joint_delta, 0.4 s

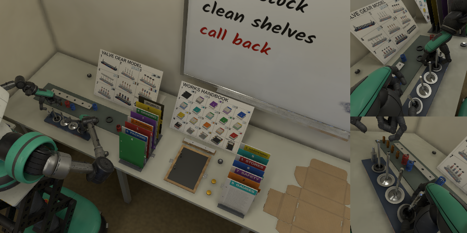R joints 37 36 -62 96 56 -46 15, 431 -15 34, -23 24 -94, 80 60 -5, 26, tips 16 18 107, 16 75 108, 7 43 72, -10 40 63, -21 39 58. L joints 23 54 -34 110 73 -58 5, 424 156 127, -25 -26 -93, -83 56 7, 33, tips 15 -14 109, 15 -79 110, 6 -44 74, -10 -40 66, -22 -39 59. Torso joints 298. Base. Camera -273 -937 1576, 54 25 -80, 46 -89 3

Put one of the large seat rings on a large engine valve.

R503502502506502494503501t500499500i500501499m500500501r500500503l500500502 L500499499500499500501501t500500500i500500500m500500500r500500500l500500500 B500500500
